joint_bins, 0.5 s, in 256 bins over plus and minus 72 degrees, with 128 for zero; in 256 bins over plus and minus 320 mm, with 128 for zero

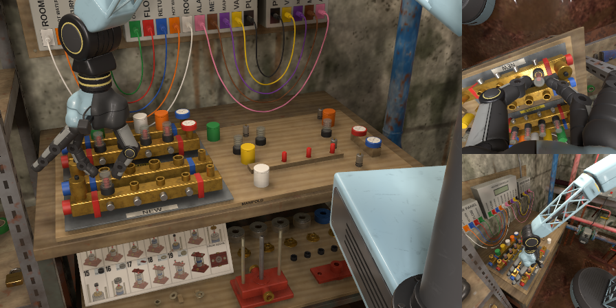R joints -46 51 4 86 -3 40 -30, 567 586 125, 1 5 -100, 16 98 6, 27, tips 0 -26 176, 30 125 157, 0 24 178, -30 125 157. Torso joints 589. Camera -328 396 630, 88 -7 -48, -9 -100 -2

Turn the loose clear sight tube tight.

144 132 152 124 103 137 52 45 128 128 128 128 128 128 128 128 128 128 128 128 128
